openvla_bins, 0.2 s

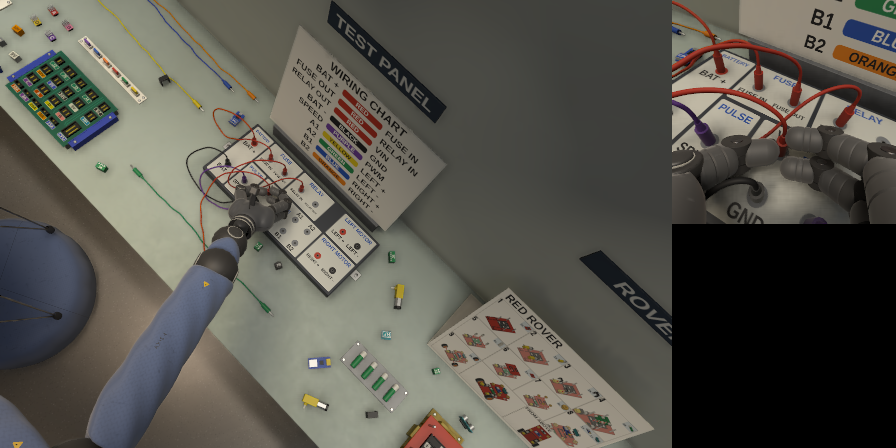R -175 -84 1296, 22 -48 85, 93 36 -4, 2, tips 0 -16 158, 15 10 157, -15 7 159. Base. Camera 1277, 15 -29 -94

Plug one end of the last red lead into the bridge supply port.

128 127 125 130 128 128 0 128 128 128 128 128 128 128 128 128 128 128 128
